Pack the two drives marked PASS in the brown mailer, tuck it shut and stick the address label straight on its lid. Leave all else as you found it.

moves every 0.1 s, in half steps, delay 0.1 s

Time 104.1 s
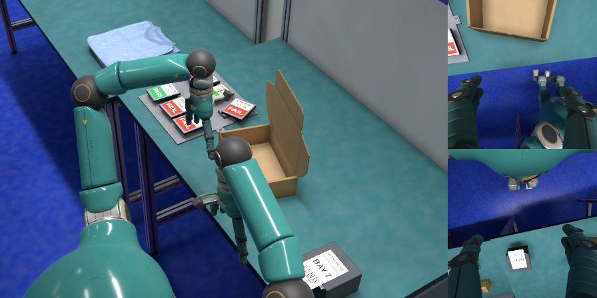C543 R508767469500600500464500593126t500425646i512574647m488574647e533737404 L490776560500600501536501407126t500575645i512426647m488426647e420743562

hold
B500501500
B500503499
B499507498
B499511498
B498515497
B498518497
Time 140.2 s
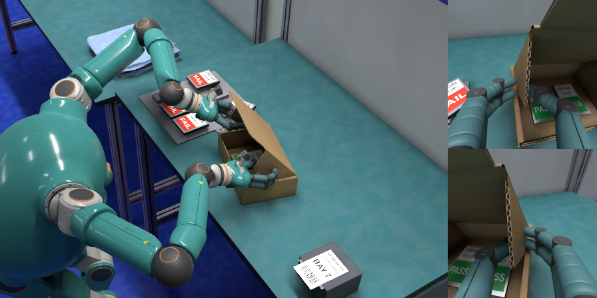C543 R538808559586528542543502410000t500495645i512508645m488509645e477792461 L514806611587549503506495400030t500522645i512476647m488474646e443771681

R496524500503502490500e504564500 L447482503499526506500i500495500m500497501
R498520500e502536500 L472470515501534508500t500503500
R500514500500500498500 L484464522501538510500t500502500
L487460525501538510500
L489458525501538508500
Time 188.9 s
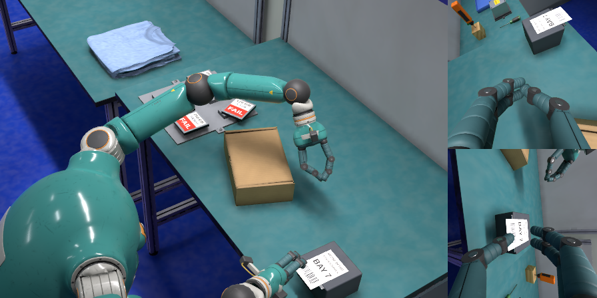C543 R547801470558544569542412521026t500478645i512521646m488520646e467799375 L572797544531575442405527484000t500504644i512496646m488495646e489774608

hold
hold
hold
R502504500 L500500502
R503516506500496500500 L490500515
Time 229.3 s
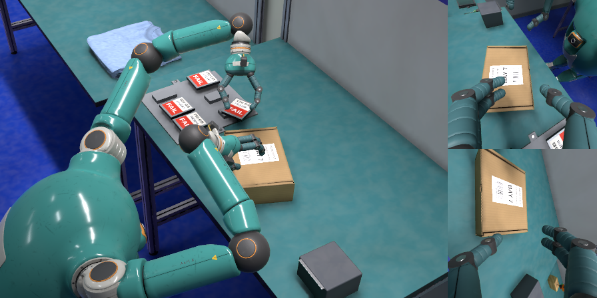C543 R521786550559567545570430511064t500458646i512540647m488539647e519776463 L517784605501573432400498497056t500538645i512464647m488464647e448769639

hold
hold
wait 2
R498502500
hold
R500500500
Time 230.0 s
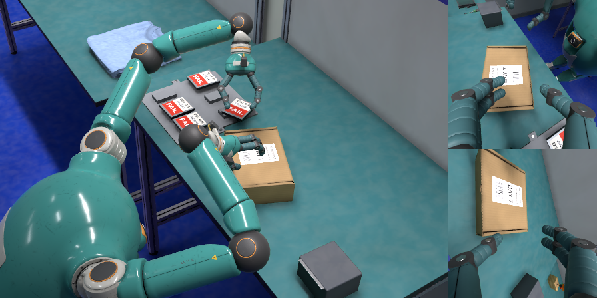C543 R521786550559567545570430511064t500458646i512540647m488539647e519776463 L517785605501573432400498497056t500538645i512464647m488464647e448769639

hold
hold
hold
hold
hold
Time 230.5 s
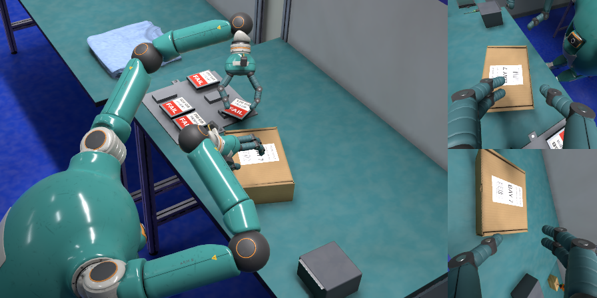C543 R521786550559567545570430511064t500458646i512540647m488539647e519776463 L517785605501573432400498497056t500538645i512464647m488464647e448769639

hold
hold
hold
hold
hold
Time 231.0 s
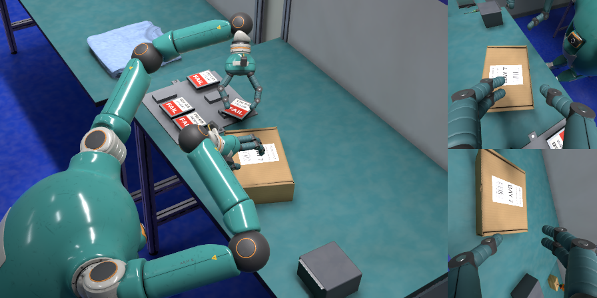C543 R521786550559567545570430511064t500458646i512540647m488539647e519776463 L517785605501573432400498497056t500538645i512464647m488464647e448769639

done
